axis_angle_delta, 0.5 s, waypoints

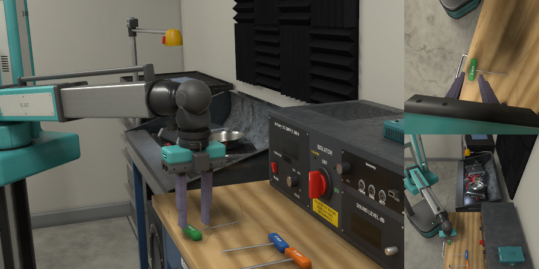R 841 -214 893, -5 0 -100, 59 81 -3, 42. Camera 1457 -1221 1340, -49 84 -22, 87 49 -5

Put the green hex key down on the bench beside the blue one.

position: -0.1 0.0 -2.8; rotation: -0.67 0.73 -0.14 0.5
